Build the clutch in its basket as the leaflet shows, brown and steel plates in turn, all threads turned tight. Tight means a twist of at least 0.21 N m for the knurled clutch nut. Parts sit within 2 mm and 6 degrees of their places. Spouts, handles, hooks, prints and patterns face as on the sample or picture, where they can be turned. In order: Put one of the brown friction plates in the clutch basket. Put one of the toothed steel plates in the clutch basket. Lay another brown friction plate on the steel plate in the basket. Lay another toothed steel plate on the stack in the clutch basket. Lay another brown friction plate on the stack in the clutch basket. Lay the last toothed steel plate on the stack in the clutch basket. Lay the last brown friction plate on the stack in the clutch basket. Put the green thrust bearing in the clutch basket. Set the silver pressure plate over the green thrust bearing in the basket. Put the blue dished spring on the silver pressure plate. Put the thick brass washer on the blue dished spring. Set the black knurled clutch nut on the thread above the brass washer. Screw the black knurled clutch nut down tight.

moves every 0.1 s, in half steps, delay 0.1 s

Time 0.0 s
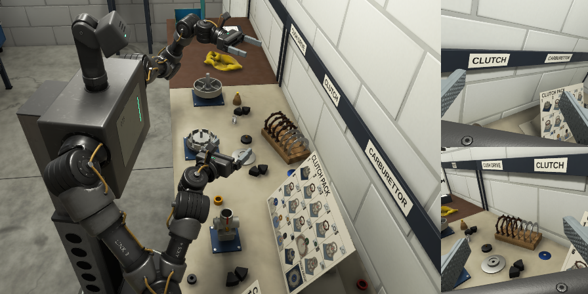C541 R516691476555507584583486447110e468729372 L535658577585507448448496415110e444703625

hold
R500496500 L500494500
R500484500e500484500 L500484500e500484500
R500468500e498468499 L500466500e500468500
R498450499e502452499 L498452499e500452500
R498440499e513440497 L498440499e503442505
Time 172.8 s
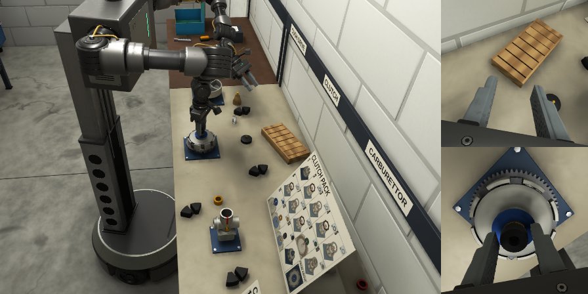C541 R485751568500600500473500404038e500644522 L543724617563564457443500418040e496648705

R501500498500380500500e501500498
R500498500500380500500
R500500500500382500500e499506496
R500500500500382500500
R498500499500380500500e500498500
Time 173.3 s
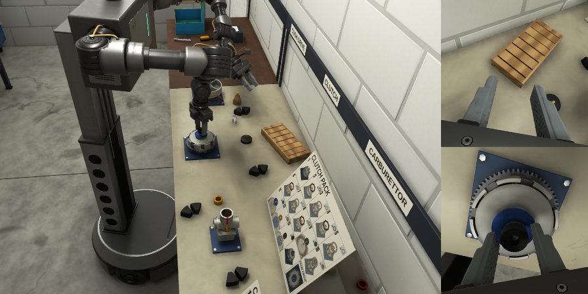C541 R485751568500600500567500426038e500644522 L543724617563564457443500418040e496648705

R500500500500378500500e501500496
R500500500500380500500
R500500500500380500500e500500500
R500498500500380500500e501500498
R498500499500380500500
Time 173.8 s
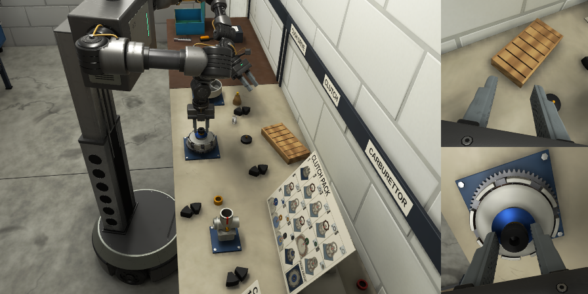C541 R485751568500600500599500516038e500643523 L543724617563564457443500418040e496648705

R500500500500382500500e499508496
R500500500500380500500
R498500499499380502500
R501500498500384500500
R500500500500398500500
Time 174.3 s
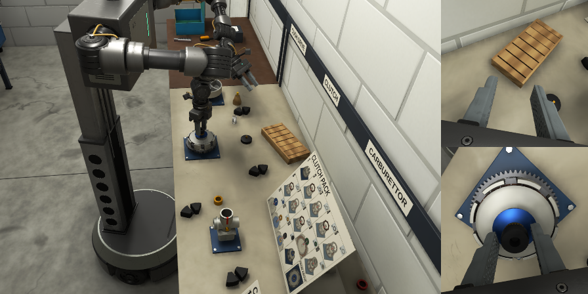C541 R485751568500600500540500592038e500643523 L543724617563564457443500418040e496648705

R500500500500420500500e500460531
R500498500500452500500e498458537
R500498500500480500500
hold
R501500498500500500481
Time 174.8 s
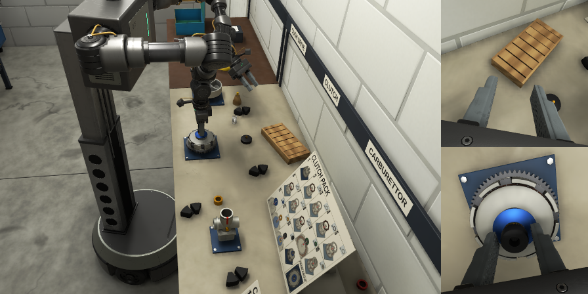C541 R485751568500600500483500599038e500636529 L543724617563564457443500418040e496648705

hold
hold
hold
R498500499500504500500
R498500499500526500500e502526478
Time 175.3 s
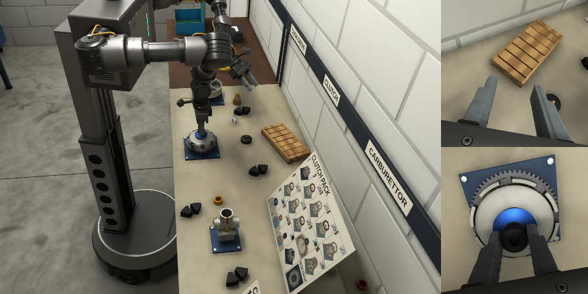C541 R485751568500600500483500599029e500636529 L543724617563564457443500418040e496648705

R498500499500554500500
R500500500500586500500
R498500499500608500500
R498500499500618500500
R498500499500620500500
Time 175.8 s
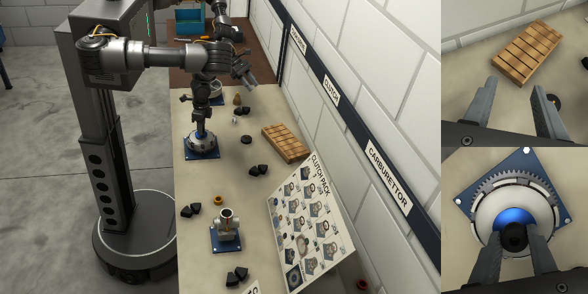C541 R485751568500600500533500594029e500642524 L543724617563564457443500418040e496648705

R498500499500620500500
R498500499500618500500
R498500499500620500500
R498500499500620500500
R498500499500620500500
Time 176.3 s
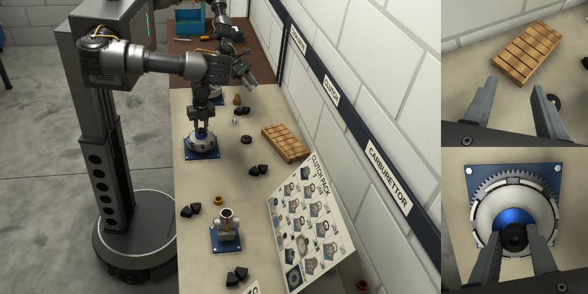C541 R485751568500600500597500523029e500649519 L544724617563564457443500418040e496648705

R498500499500620500500e497520489
R498500499500620500500e498512493
R498500499500620500500e498510491
R498500499500620500500
R498500499500620500500
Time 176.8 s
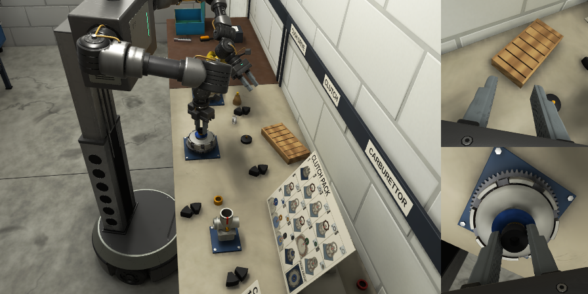C541 R485751568500600500572500430029e499653517 L544724617563564457443500418040e496648705

R498500499500620500500e496520491
R498500499500620500500e499506496
R498500499500620500500e500500500
R498500499500620500500e501494504
R498500499500620500500
